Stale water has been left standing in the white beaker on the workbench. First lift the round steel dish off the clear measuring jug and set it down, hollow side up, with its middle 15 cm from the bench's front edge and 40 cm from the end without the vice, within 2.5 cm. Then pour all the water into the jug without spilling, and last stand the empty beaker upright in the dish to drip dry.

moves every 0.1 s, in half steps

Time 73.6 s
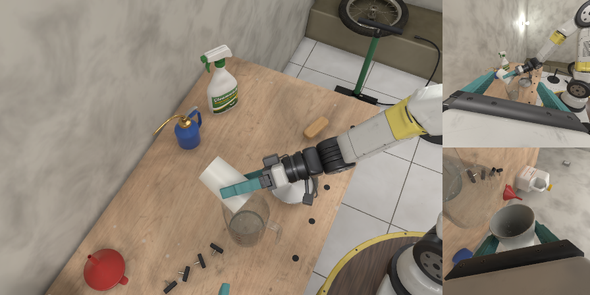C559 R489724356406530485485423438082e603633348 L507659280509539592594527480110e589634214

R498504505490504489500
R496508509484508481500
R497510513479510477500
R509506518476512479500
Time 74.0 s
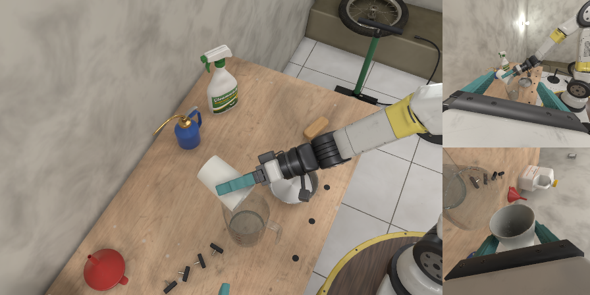C559 R488726358409540486472419448082e604633346 L507659280509539592594527480110e589634214

R524500521473514482500
R533496521469514487500
R539494523468516490500
R540496522467516492500
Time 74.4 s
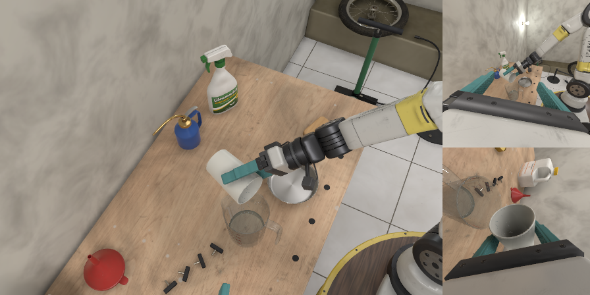C559 R494726363413547486459414471082e608631343 L507659280509539592594527480110e589634214

R541496519467516492500
R541498519467516492500
R539498518469516491500
R540500520468516490500
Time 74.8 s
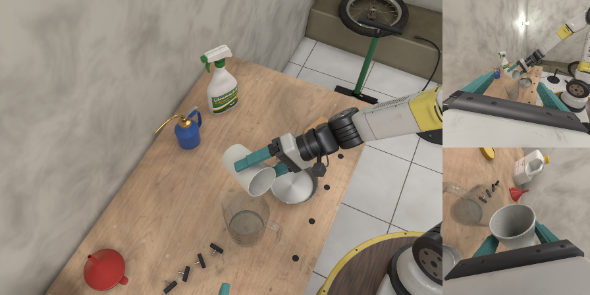C559 R503725367414548485451413498082e612630340 L507659280509539592594527480110e589634214

R541502519466516490500
R540502520467516492500
R540504520467516492500
R539506518469514491500
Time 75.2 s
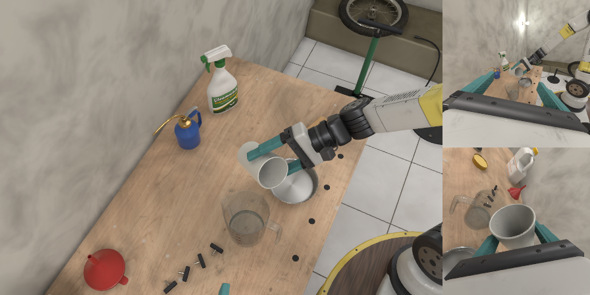C559 R511726371415550483447419526082e614630340 L507659280509539592594527480110e589634214

R539506518469514491500
R539508518469516491500
R539512518467516492500
R538516517466516490500
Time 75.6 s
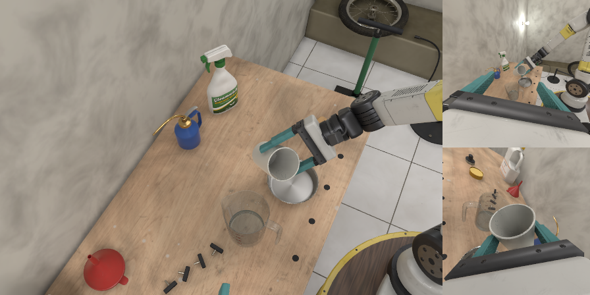C559 R518728375416551481447430548082e615631341 L507659280509539592594527480110e589634214

R536518518468516490500
R535520516469516491500
R533522517467516492500
R531526516467516492500
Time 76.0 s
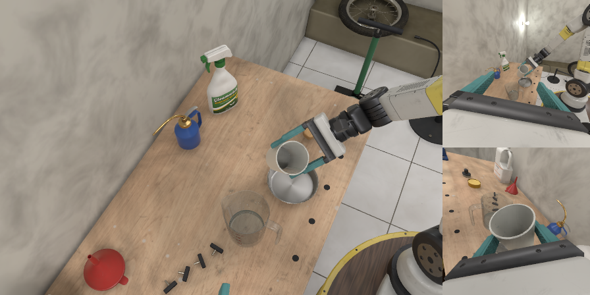C559 R527733379417551478451451572082e614632346 L507659280509539592594527480110e589634214

R527530513469514491500
R525532510469516491500
R522536507468516490500
R516538505469516491500
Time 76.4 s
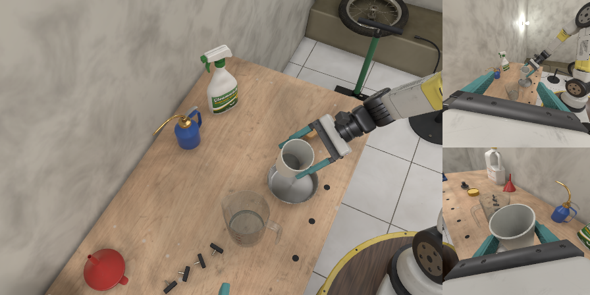C559 R532740382418551475457474587082e613635353 L507659280509539592594527480110e589634214

R513540504469516491500
R511548503471514492500
R507554501474512493500
R503552501484508495500
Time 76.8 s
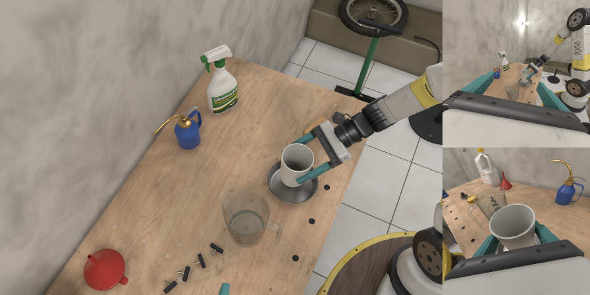C559 R534751383418550472466497594082e609640364 L507659280509539592594527480110e589634214

R502546499
R502534499
R502522499500500500500
R501512497
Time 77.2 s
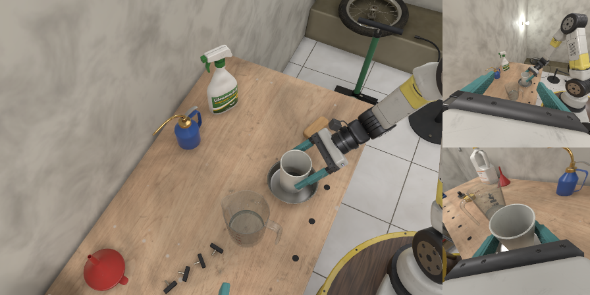C559 R534759383418550472467500595082e607645371 L507659280509539592594527480110e589634214

hold
hold
R502498499
hold
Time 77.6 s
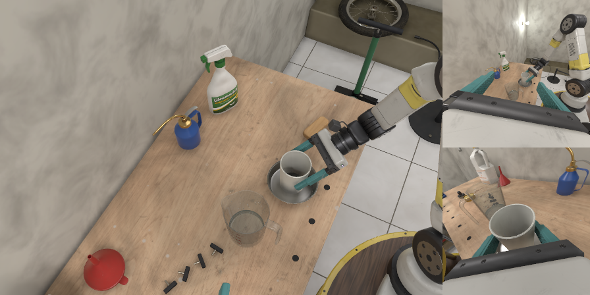C559 R534759383418550472468500595082e607645372 L507659280509539592594527480110e589634214

hold
hold
R502498499500500500529
hold
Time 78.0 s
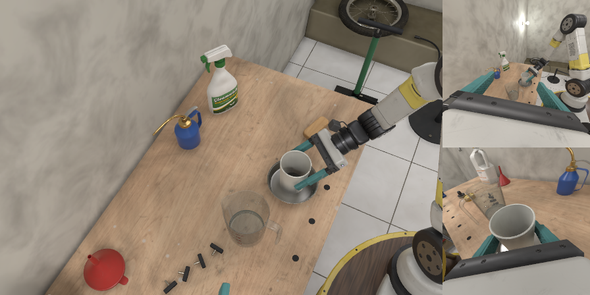C559 R534759383418550472467500595082e607645371 L507659280509539592594527480110e589634214

hold
hold
hold
hold
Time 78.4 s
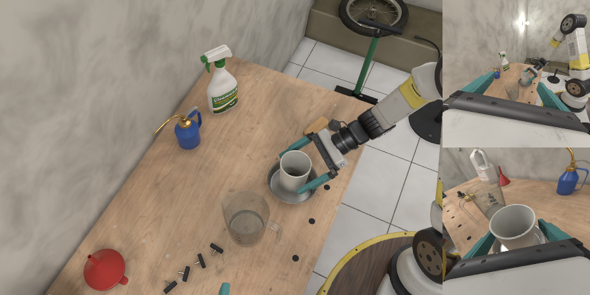C559 R534759383418550472467500595110e607645371 L507659280509539592594527480110e589634214

R506496499
R522488504
R540476513
R559462519
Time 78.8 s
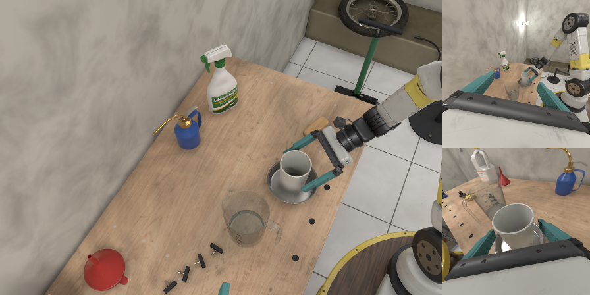C559 R538757385418550472468500595110e609643369 L507659280509539592594527480110e589634214

R565448521
R559432519
R548422514
R533416508
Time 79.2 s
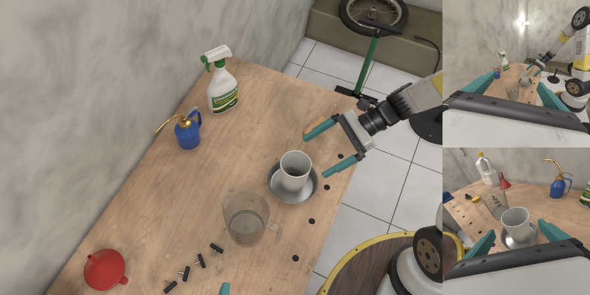C559 R549745388418550472468500595110e616637358 L507659280509539592594527480110e589634214

R523418506
R515434503
R510456502
R504478500
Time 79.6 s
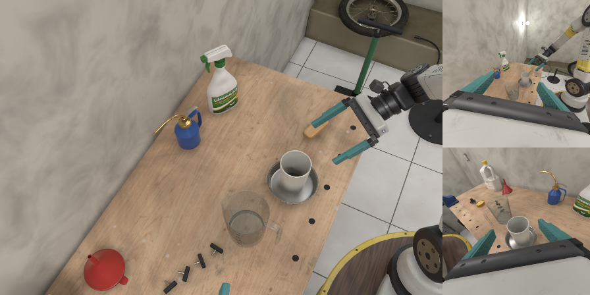C559 R554729390418551472468500595110e619633347 L507659280509539592594527480110e589634214

hold
R502500499
hold
hold
